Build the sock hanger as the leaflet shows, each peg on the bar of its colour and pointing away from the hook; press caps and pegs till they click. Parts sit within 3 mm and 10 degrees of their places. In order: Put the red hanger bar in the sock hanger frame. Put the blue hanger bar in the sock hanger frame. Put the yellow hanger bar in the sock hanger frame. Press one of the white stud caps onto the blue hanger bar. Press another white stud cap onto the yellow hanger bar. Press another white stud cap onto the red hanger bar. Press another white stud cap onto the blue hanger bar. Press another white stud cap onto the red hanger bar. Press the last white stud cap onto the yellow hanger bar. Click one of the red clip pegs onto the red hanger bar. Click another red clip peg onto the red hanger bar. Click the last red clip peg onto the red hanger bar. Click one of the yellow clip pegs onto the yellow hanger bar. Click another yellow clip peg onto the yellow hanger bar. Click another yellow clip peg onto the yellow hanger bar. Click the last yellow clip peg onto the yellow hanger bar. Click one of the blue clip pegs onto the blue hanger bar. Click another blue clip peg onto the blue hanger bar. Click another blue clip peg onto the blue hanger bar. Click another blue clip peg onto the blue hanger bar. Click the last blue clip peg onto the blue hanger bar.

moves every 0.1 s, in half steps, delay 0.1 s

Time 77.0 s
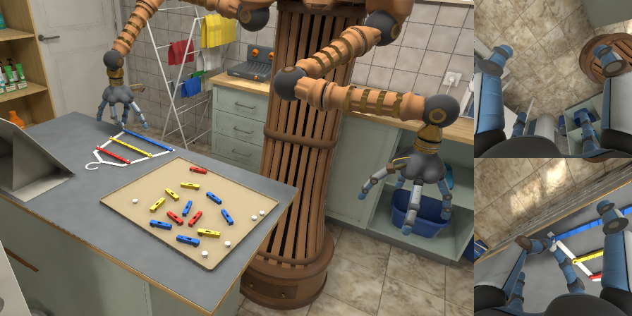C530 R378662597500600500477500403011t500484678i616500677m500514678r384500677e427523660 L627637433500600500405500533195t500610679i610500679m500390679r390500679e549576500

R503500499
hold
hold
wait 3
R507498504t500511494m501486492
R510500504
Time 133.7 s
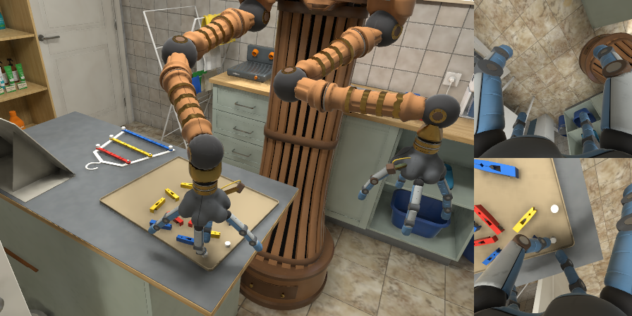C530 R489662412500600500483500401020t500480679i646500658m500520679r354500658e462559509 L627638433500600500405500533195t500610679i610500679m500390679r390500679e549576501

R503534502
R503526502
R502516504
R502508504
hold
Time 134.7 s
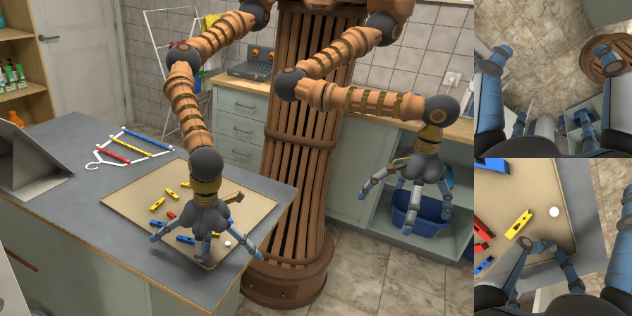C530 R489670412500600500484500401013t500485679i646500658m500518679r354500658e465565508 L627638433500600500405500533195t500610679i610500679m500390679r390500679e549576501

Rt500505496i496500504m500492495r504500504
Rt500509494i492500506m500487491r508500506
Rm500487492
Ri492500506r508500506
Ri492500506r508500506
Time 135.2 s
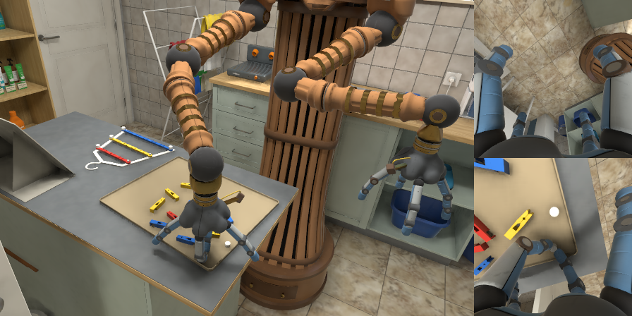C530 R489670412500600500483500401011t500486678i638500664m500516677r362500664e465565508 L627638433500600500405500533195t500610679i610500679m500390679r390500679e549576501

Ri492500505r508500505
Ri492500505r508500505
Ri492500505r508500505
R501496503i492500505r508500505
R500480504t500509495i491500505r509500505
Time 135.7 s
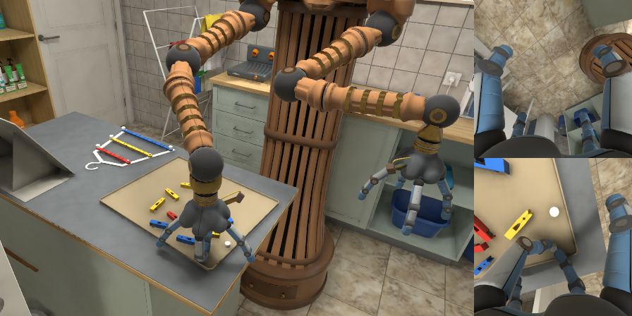C530 R489670412500600500483500401011t500486678i627500671m500516677r374500672e465565508 L627638433500600500405500533195t500610679i610500679m500390679r390500679e549576501

R497460508i491500504r508500504e492478497
R491450518e479470503
R483452532i496500502m499488494r504500502e465476518
R468470548501502498500e452484531
R453490565e440494547
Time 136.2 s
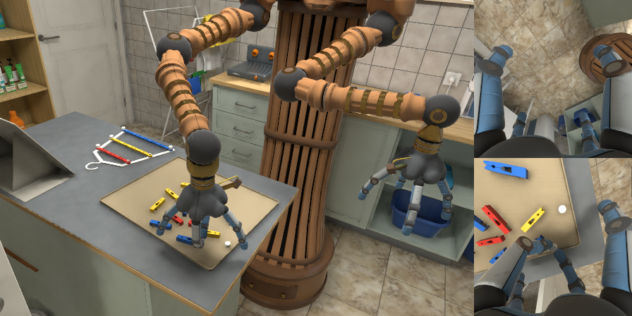C530 R486660417500600499483499401011t500486678i616500676m500516678r383500677e457558511 L627638433500600500405500533195t500610679i610500679m500390679r390500679e549576501

R439498582e428494559
R432498594500502500500e421492573
R425498604e421496585
R423498608503502499500e427492591
R420500608503502499500e433490592
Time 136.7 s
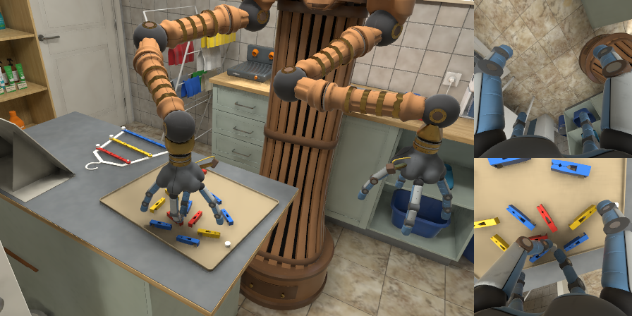C530 R467659441499600499482499402011t500486678i616500677m500516678r384500677e435554532 L627637433500600500405500533195t500610679i610500679m500390679r390500679e549576501

R422500607503504499500e440488592
R423498608e446490598
R423498608503502499500e453488598
R423498608e460490598
R423498608503502499500e466490599
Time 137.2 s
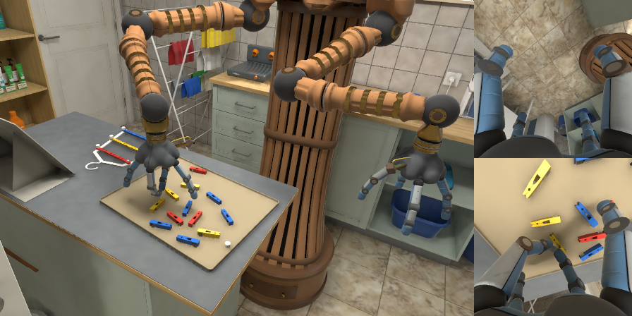C530 R446660471500600499479499402011t500486678i616500677m500516678r384500677e418550561 L627638433500600500405500533195t500610679i610500679m500390679r390500679e549576501

R422498607e471486602
R422498607500504500500e478486604
R423498608e484488605
R424498606e491490598
R426498603502502501500e496490589
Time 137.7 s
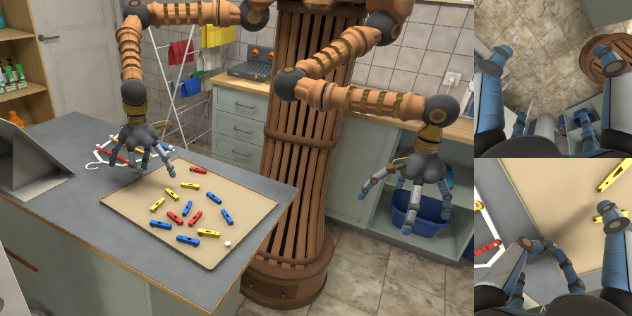C530 R424659500500600499477499403011t500486678i616500677m500516678r384500677e410545592 L627637433500600500405500533195t500610679i610500679m500390679r390500679e549576501

R429498599e501492585
R439498587503502499500e503492570
R450498572e504490557
R464498553500502500500e504494538
R476498535e503498521
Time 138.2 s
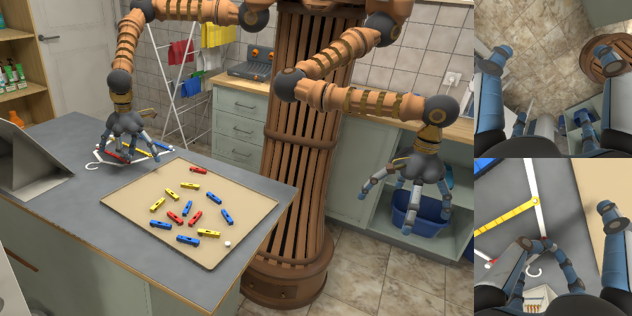C530 R407660524500600500476500403011t500486678i616500677m500516678r384500677e410542616 L627638433500600500405500533195t500610679i610500679m500390679r390500679e549577500

R490506520e501510506
R497514508
R501514503
R502508501
R503504502
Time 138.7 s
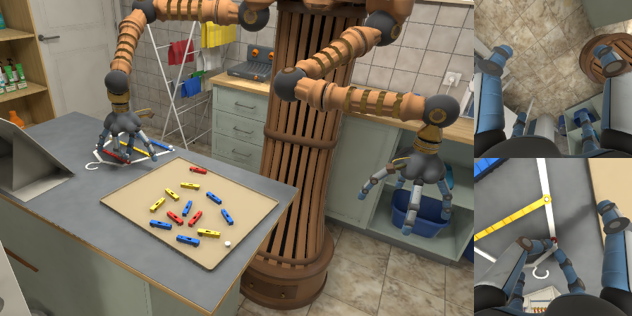C530 R404663527501600500476500403011t500486678i616500677m500516678r384500677e411543620 L627638433500600500405500533195t500610679i610500679m500390679r390500679e549576500

R503500502
hold
hold
hold
hold
R503496499
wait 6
R504484500
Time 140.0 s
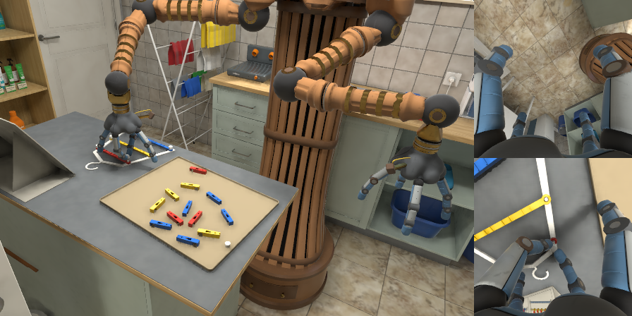C530 R404663527500600500475500403011t500486678i616500677m500516678r384500677e411543620 L627638433500600500405500533195t500610679i610500679m500390679r390500679e549576500

R504474500500498500500
R508478503502490501500
R512492503500482500500
R521498501500472500500e499496494
R527498503500460500500e497490489
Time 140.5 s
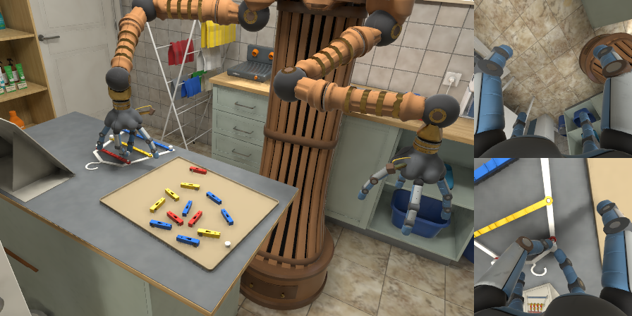C530 R405659527500600500483500401011t500486678i616500677m500516678r384500677e411541620 L627638433500600500405500533195t500610679i610500679m500390679r390500679e549576500

R534498502500450500500
R538498503500442500500
R541496502500436500500e498492485
R543496503500434500500e498488485
R541498502500436500500e498490485
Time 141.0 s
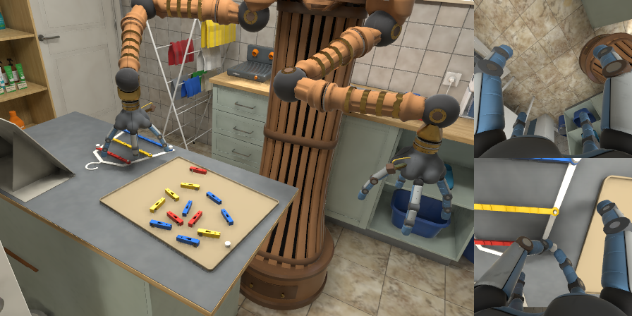C530 R414659527500600500532500405011t500486678i616500677m500516678r384500677e411538619 L627637433500600500405500533195t500610679i610500679m500390679r390500679e549576500

R541500502500440500500e498494485
R536498503500448500500e499492487
R528498504500456500500
R522506502501468498500
R516514501500478500500
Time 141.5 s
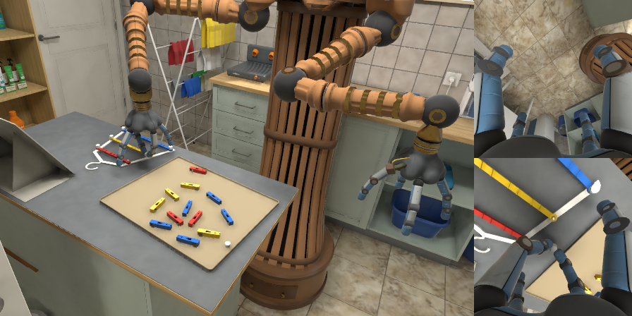C530 R424660528500600500577500436011t500486678i616500677m500516678r384500677e411535616 L627638433500600500405500533195t500610679i610500679m500390679r390500679e549576500

R511522502500488500500
R506524501
R502520501500500500500
R502512501
R503504502
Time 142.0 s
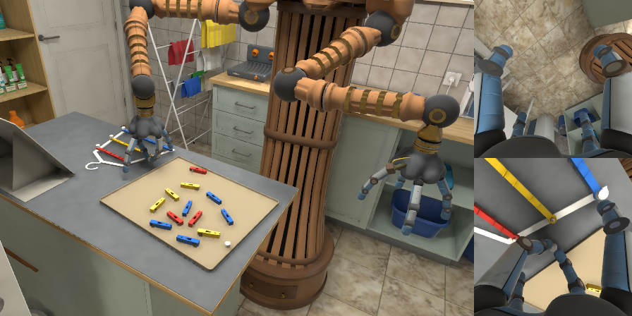C530 R425665528500600500583500444011t500486678i616500677m500516678r384500677e410539614 L627638433500600500405500533195t500610679i610500679m500390679r390500679e549576500

hold
hold
hold
R502508501
R502516501
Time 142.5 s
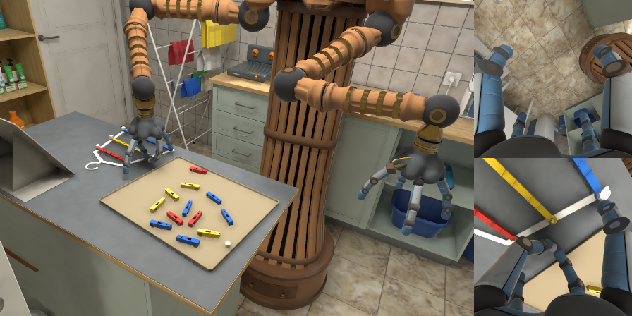C530 R426666528500600500583500444011t500486678i616500677m500516678r384500677e410539614 L627638433500600500405500533195t500610679i610500679m500390679r390500679e549576500

R502518501
R502512501t500507496m500491495
R503506502t500502499m500497499
Rt500499500m500501500
Rt500499500m500501500
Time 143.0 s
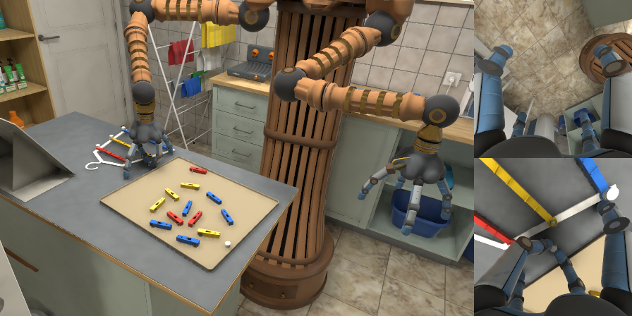C530 R425670528500600500583500444012t500485678i616500677m500517678r384500677e410543614 L627638433500600500405500533195t500610679i610500679m500390679r390500679e549576500

Rt500498500m500502500
hold
Rm500501499
Rt500498500i509500496m500501500r491500496
R502496501t500498500i519500490r483500491
R502484501t500498500i514500492r481500489
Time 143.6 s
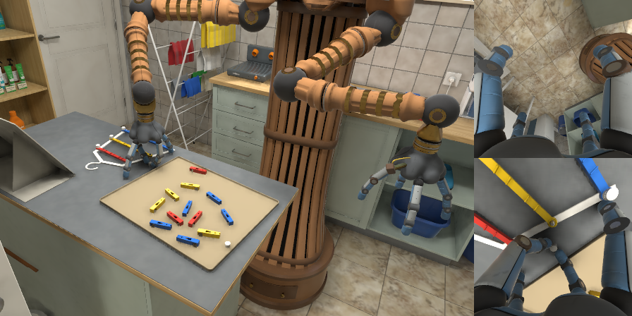C530 R426670528500600500583500444017t500482678i620500675m500519678r379500675e410543614 L627638433500600500405500533195t500610679i610500679m500390679r390500679e549576500

R503472502i513500491r486500491e498476496
R503466502i510500493r491500493e499472497
R503466499t500499500i511500492r493500494e500480500
R503476499i508500494r493500494
R502486501i504500496m500501500r494500495
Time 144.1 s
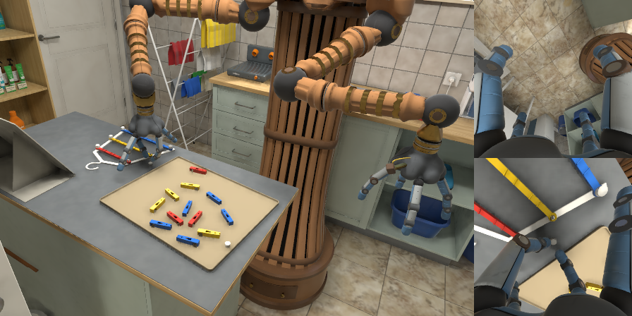C530 R426663528500600500583500444019t500480678i641500662m500519678r360500663e410537615 L627638433500600500405500533195t500610679i610500679m500390679r390500679e549576500

Ri505500496r496500496
Rr497500498
hold
Ri504500496
R503496502
R503486502
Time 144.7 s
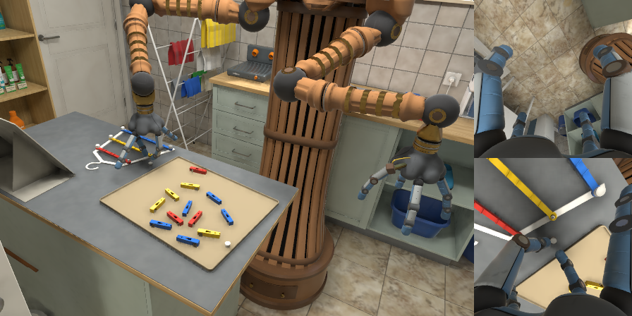C530 R425662528500600500583500444021t500480678i644500660m500520678r354500657e410536615 L627638433500600500405500533195t500610679i610500679m500390679r390500679e549576500

R502478501499504502500i504500496
R502482501500518500500
R504492500500532500500
R504498500500546500500
R503500502500558500500e500516504
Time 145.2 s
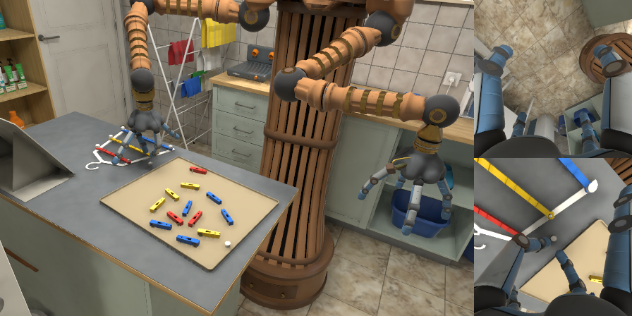C530 R425659528500600500575500434021t500480678i643500660m500520678r354500658e411535616 L627638433500600500405500533195t500610679i610500679m500390679r390500679e549576500

R502498504500564500500
R503498502500562500500
R504498500500552500500e500516500
R502500501499538502500
R502506501499522502500
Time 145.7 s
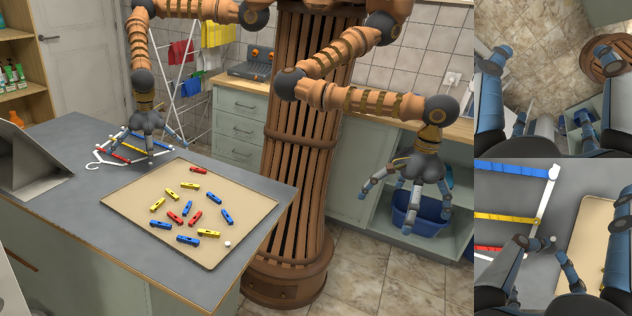C530 R426659528500600500528500404021t500480678i643500660m500520678r354500658e411539619 L627638433500600500405500533195t500610679i610500679m500390679r390500679e549576500

R503512502500510500500
R503512502
R502510501
R503506499
hold
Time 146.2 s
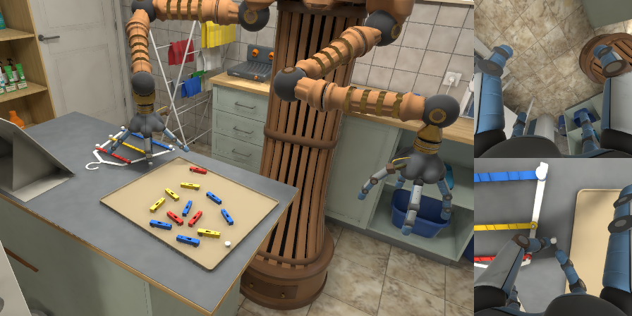C530 R426663528500600500518500402021t500480678i643500660m500520678r354500658e411542619 L627638433500600500405500533195t500610679i610500679m500390679r390500679e549576500

hold
hold
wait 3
R502512501
R502526501
R504530500
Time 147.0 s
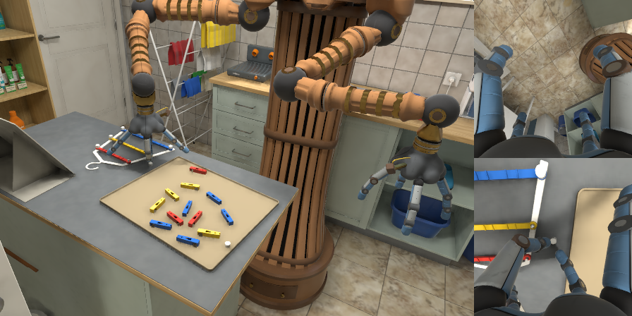C530 R426664528500600500518500402021t500480678i643500660m500520678r354500658e411544618 L627638433500600500405500533195t500610679i610500679m500390679r390500679e549576500

R503526502
R503518502
R503508502
R503502502
R502500501
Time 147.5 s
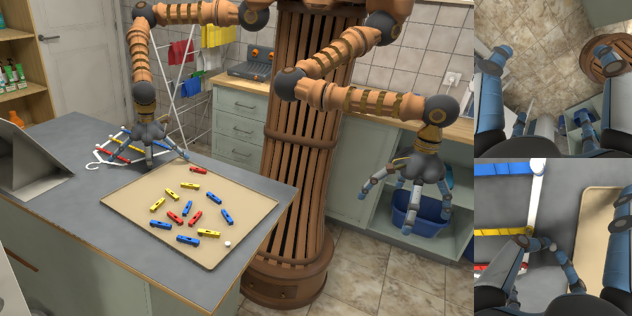C530 R426671528500600500518500402021t500480678i643500660m500520678r354500658e411548618 L627638433500600500405500533195t500610679i610500679m500390679r390500679e549576500

Rt500502501i503500497m500498501
Rt500504501m500496501
hold
Rt500506500m500494500
Rt500506500m500494500
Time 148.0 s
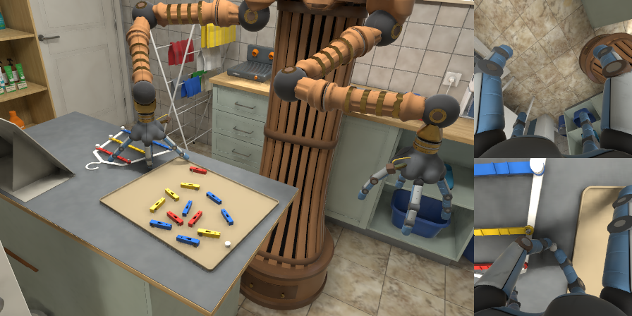C530 R426670528500600500518500402014t500483679i642500661m500517679r354500658e411548617 L627638433500600500405500533195t500610679i610500679m500390679r390500679e549576500

Rt500503498m500496498
Rt500506496i502500498m499490494r503500503
Rt500509493i497500502m500485490r507500506
Rt500510494i494500505m500485491r507500506
Rt500511494i493500505m500485491r508500506
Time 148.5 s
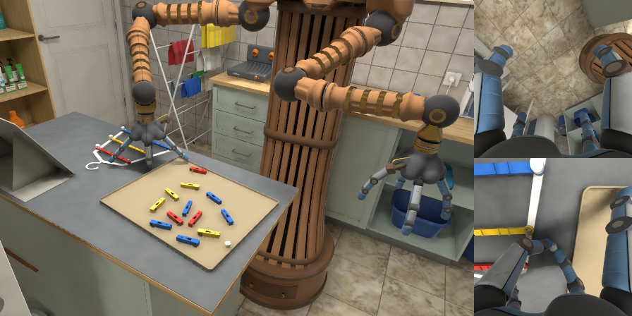C530 R426671528500600500518500402010t500485679i637500665m500515679r358500661e411548618 L627638433500600500405500533195t500610679i610500679m500390679r390500679e549576501

Ri495500503r508500506
Ri496500503r508500506
Ri493500504r508500505
R502496501i493500504r508500505e498492492
R499478502i497500502r507500504e498480496
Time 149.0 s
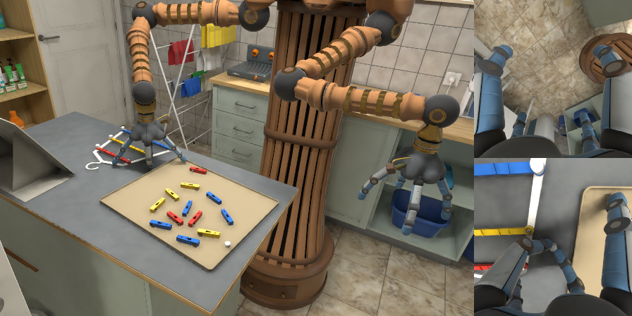C530 R426671528500600500518500402010t500485679i628500671m500515679r370500670e411548617 L627638433500600500405500533195t500610679i610500679m500390679r390500679e549576500

R494456501500504500500i496500502r508500504
R478446501500514500500
R460450501500524500500i497500501r506500503
R441468501500534500500i497500501r506500503
R432488500500538500500i496500502
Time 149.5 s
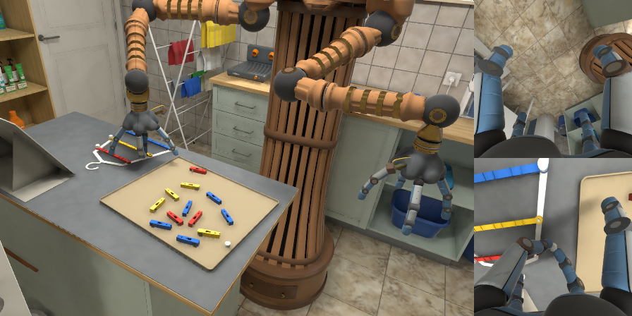C530 R418660528500600500505500400010t500485679i622500674m500515679r380500675e411542620 L627637433500600500405500533195t500610679i610500679m500390679r390500679e549576500

R436498500500536500500i495500502e500508500
R448502500500528500500e499506497
R469506500499518502500i496500501m501485492e499510490
R490510501
R499512502
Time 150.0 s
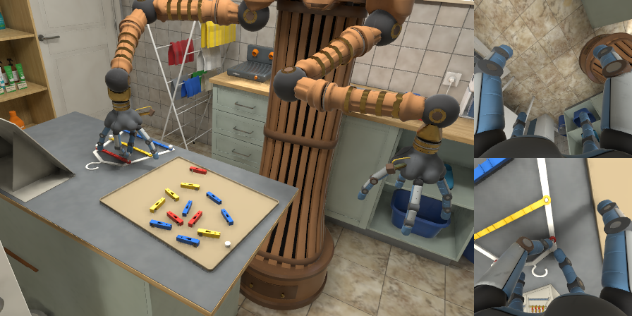C530 R405661527501600500478500402010t500485679i616500677m500515679r384500677e411543621 L627637433500600500405500533195t500610679i610500679m500390679r390500679e549576500

R502512504
R502506501
hold
hold
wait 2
R503498502500502500500
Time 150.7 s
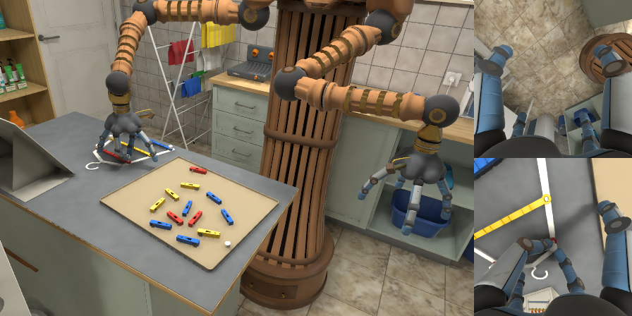C530 R404663527500600500479500402010t500486679i615500677m501515679r384500677e411545621 L627638433500600500405500533195t500610679i610500679m500390679r390500679e549575501

hold
hold
hold
R502500501t500512493m500482489
R502504501
R502508501
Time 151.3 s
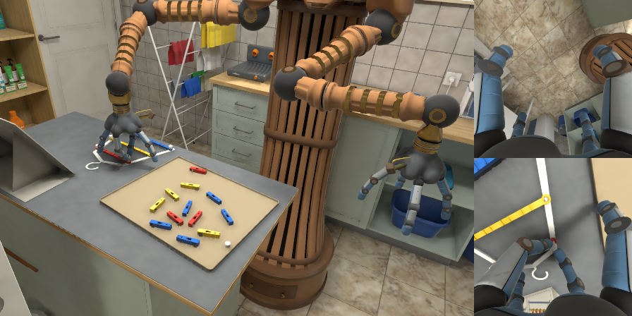C530 R404663528500600500478500403010t500486679i615500677m500515679r384500677e411545621 L627638433500600500405500533195t500610679i610500679m500390679r390500679e549575501

R502510501
R503510502
R503510502
R502510501
R502508501
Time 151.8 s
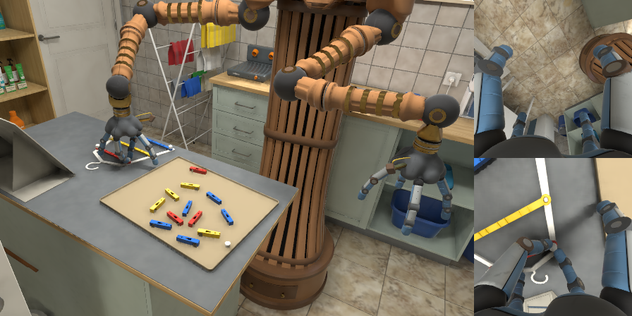C530 R404667528500600500478500403010t500485679i615500677m500515679r384500677e411547620 L627638433500600500405500533195t500610679i610500679m500390679r390500679e549575501

R502508501
R502508501
R502508501
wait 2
R502502501t500506497m500491496
R502498501t500501500m500500501
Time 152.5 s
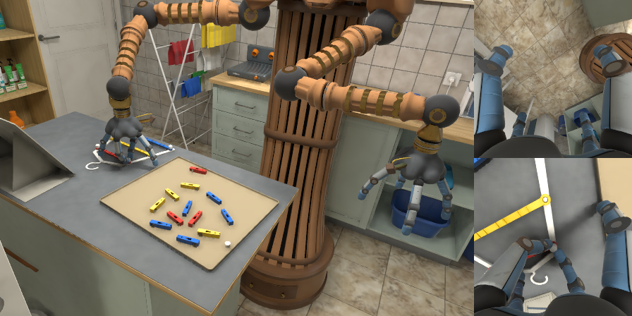C530 R404667528500600500478500403010t500486678i615500677m501515678r384500677e411548620 L627638433500600500405500533195t500610679i610500679m500390679r390500679e549575501

R502498501t500499500m500501500
R502498501t500499499m500501499
R502494501t500498499m500502499
R503490502t500497500i502500499m500503500r498500499
R504478500t500497500m500503500
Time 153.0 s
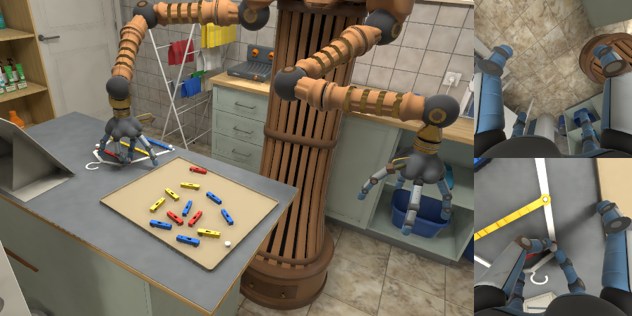C530 R404667528500600500478500403015t500483679i615500677m501517678r384500677e411548620 L627638433500600500405500533195t500610679i610500679m500390679r390500679e549576501

R507470497i510500495m500502500r490500495e497480493
R516466489i519500490r483500490
R528470475i518500490r481500489
R543480458i518500488m499500500r484500489
R559492443500502500500i513500491r488500490
